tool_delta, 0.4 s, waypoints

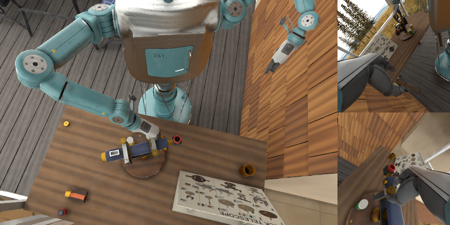R -55 889 224, 0 100 0, 91 0 -41, 11, tips 14 29 124, 15 65 125, 6 44 64. L 481 817 525, 0 100 0, 56 0 83, 33, tips 15 -14 124, 15 -80 125, 6 -44 74. Base. Camera 1122, 2 94 34, 100 -2 0

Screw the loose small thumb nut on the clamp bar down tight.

R500500500500500575489t503513496i502485495m500501499 L500500500500500500501t500500500i500500500m500500500 B500500500
